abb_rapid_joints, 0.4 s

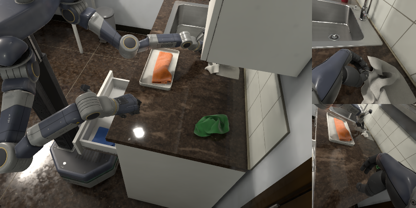R joints 68 68 -70 108 91 -69 -19, 460 -173 1054, 8 18 -98, 59 78 19, 34, tips 15 22 124, 24 72 125, 6 71 126, -10 40 66, -22 39 59. L joints -7 68 70 38 -76 -33 88, 780 408 949, 75 -12 -65, -4 -99 14, 0, tips 16 -43 122, 24 -55 124, 6 -54 123, -10 -43 56, -22 -42 51. Torso joints 605. Base. Camera 658 -655 1761, -11 61 -79, 97 23 3
T_ROB_R: MoveAbsJ [67.6,68.2,-70.4,108.2,91.2,-69.2,-18.7], vmax, fine, tool0;
T_ROB_R: g_MoveTo 33.9;
T_ROB_R: Set_thumb [14.8,22.5,124.1];
T_ROB_R: Set_index [23.7,71.6,125.1];
T_ROB_R: Set_middle [6.1,71.0,125.5];
T_ROB_R: Set_ring [-9.9,40.3,65.9];
T_ROB_R: Set_little [-21.7,38.9,59.5];
T_ROB_L: MoveAbsJ [-6.5,68.4,70.0,37.7,-76.4,-32.6,88.5], vmax, fine, tool0;
T_ROB_L: g_MoveTo 0.0;
T_ROB_L: Set_thumb [15.8,-43.0,121.8];
T_ROB_L: Set_index [23.7,-54.7,124.2];
T_ROB_L: Set_middle [5.5,-53.5,123.2];
T_ROB_L: Set_ring [-10.0,-43.0,55.9];
T_ROB_L: Set_little [-21.9,-42.0,51.2];
Set_torso [605.2];
Set_base [0.0,0.0,0.0];

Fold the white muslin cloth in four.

T_ROB_R: MoveAbsJ [69.9,65.7,-69.9,108.5,91.7,-67.2,-14.3], vmax, fine, tool0;
T_ROB_R: g_MoveTo 33.4;
T_ROB_R: Set_thumb [15.5,22.6,124.4];
T_ROB_R: Set_index [23.7,70.6,125.1];
T_ROB_R: Set_middle [6.1,71.1,125.5];
T_ROB_R: Set_little [-21.5,38.9,59.5];
T_ROB_L: MoveAbsJ [-12.0,71.3,71.7,49.4,-70.1,-38.1,77.2], vmax, fine, tool0;
T_ROB_L: Set_thumb [17.2,-52.4,118.0];
T_ROB_L: Set_index [22.6,-49.8,122.3];
T_ROB_L: Set_middle [6.2,-49.9,121.3];
T_ROB_L: Set_ring [-10.1,-43.3,55.7];
T_ROB_L: Set_little [-21.2,-41.1,51.8];
Set_torso [603.9];
Set_base [-0.2,0.0,0.0];
